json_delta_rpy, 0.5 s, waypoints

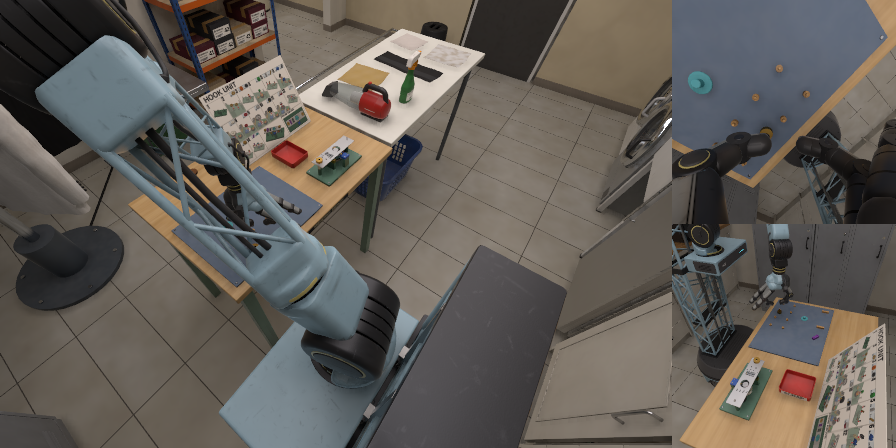R 519 -159 95, -8 -7 -99, -79 -61 11, 29, tips 0 -27 158, 30 125 157, 0 25 160, -30 125 157. Base. Camera -16 145 863, 36 -47 -81, -80 -60 0

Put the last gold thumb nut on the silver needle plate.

{"arm": {"position": {"x": -6.1, "y": 41.7, "z": -55.4}, "rotation": {"roll": 0.2, "pitch": 0.1, "yaw": 12.2}, "thumb": {"thumb_x": 0.0, "thumb_y": -0.3, "thumb_z": 0.1}, "index": {"index_x": 0.0, "index_y": 0.0, "index_z": 0.2}, "middle": {"middle_x": 0.0, "middle_y": 0.0, "middle_z": -0.7}, "ring": {"ring_x": 0.0, "ring_y": 0.0, "ring_z": -0.2}}, "base": {"forward": -0.1, "left": 0.0, "turn_left": 0.0}}
